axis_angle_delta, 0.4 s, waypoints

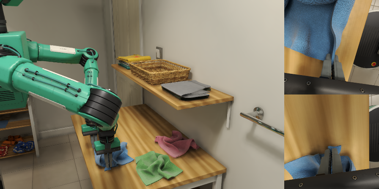R 434 -205 28, 1 0 -100, -100 0 -1, 4. L 405 -15 35, -1 -7 -100, -100 -1 1, 3. Base. Camera 228 -1192 679, 34 89 -30, 93 -37 -2

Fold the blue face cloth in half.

right position: -0.6 0.0 5.9; rotation: 0.99 0.08 -0.13 1.7; gripper: 0.3
left position: 0.5 0.6 5.5; gripper: 0.0
base: 0.0 0.0 0.0
